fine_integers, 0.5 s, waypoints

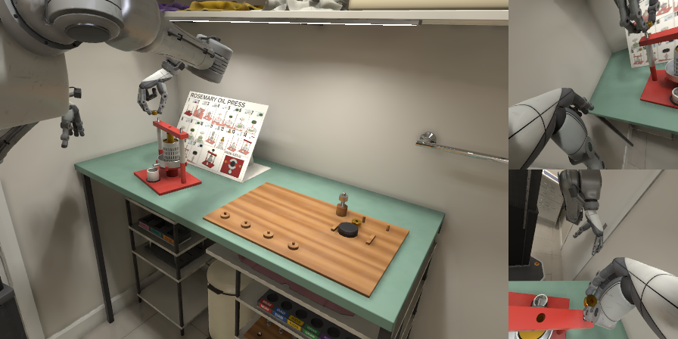R 608 107 1093, -2 0 -100, -64 76 1, 18, tips 15 31 134, 26 65 135, 7 66 135, -11 47 60. L 371 238 1031, 0 0 -100, -82 -57 0, 104, tips 9 10 133, 25 -112 135, 6 -113 135, -11 -113 131. Base. Camera -316 -718 1370, 84 38 -38, 43 -90 3
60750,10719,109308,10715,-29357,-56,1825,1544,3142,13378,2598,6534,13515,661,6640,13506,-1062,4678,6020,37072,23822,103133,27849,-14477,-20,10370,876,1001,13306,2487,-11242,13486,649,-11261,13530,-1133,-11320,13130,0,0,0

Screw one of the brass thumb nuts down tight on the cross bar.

62800,10789,108653,11318,-29271,45,363,1444,4942,12778,2421,5588,13194,643,5771,13082,-1061,4686,6022,37037,23791,103147,27836,-14477,-14,10370,876,1001,13306,2488,-11244,13485,649,-11260,13530,-1132,-11320,13130,0,19,2
